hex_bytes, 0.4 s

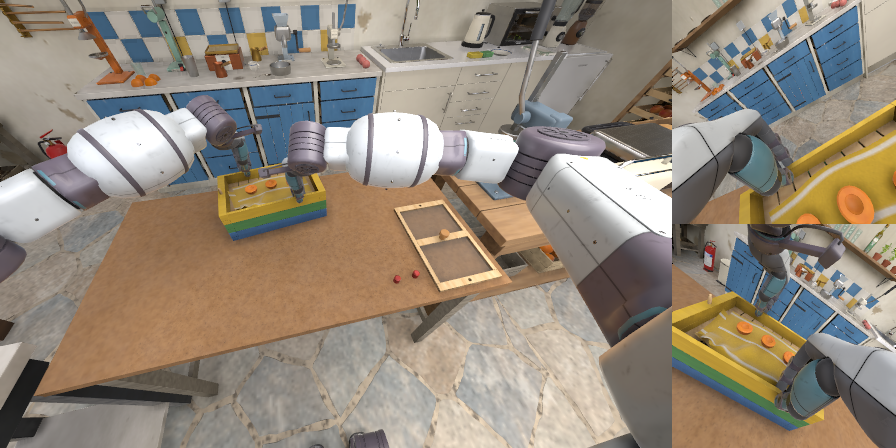R -117 473 516, -1 100 1, -33 -1 94, 2, tips 22 45 153, 29 68 154, 6 68 155. L -312 473 646, 1 100 0, 34 0 -94, 2, tips 22 -45 153, 30 -67 155, 5 -68 155. Base. Head -12 50. Camera 599, 0 77 64, 100 0 0

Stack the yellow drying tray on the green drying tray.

8027FC806800800800F687CF6BF8748028BA8477F587A8347FF80280B800800800F677DF93E86D81471885E7F77A182A800800800800800
